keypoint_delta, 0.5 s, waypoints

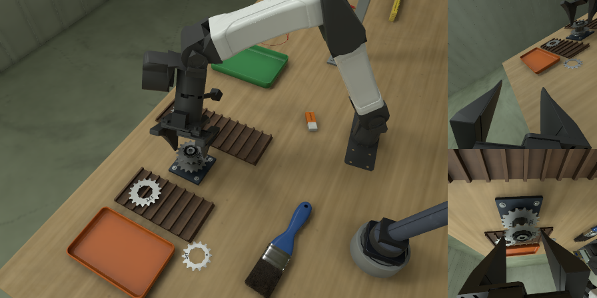R -80 602 465, -15 87 -46, 95 0 -31, 68. L -89 557 31, -67 26 70, 70 55 46, 75. Camera 665, -1 79 61, 100 1 0

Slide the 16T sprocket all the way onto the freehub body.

R500505500504501499496500501
